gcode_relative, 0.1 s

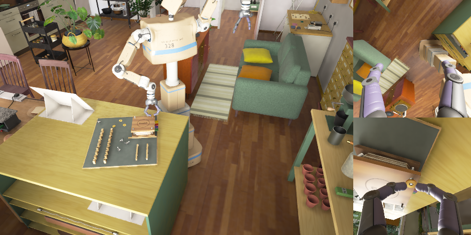R 341 -343 84, 29 -11 -95, 20 98 -5, 16, tips 0 -18 131, 0 14 130. L 339 424 615, 0 0 -100, 0 -100 0, 126, tips 0 75 146, 0 -74 147. Base. Camera 1720 -840 1241, -69 35 -63, 46 89 -1

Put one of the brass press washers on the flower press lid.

T1 G91 G1 X-0.2 Y-0.3 Z-2.0 A0.0 B0.0 C0.0 S1.6
